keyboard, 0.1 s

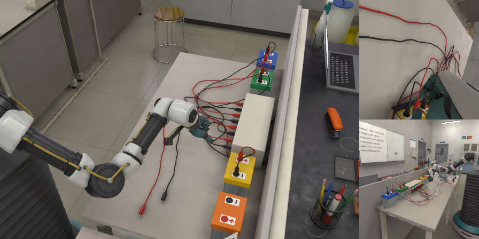R 109 906 884, 72 69 -6, -34 43 83, 11, tips 18 29 106, 18 65 108, 6 44 74, -10 40 66, -22 39 59. Base. Camera 1019, 0 67 74, 100 0 0

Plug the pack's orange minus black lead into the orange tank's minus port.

> a9 f8 s6 k2 q3 j3
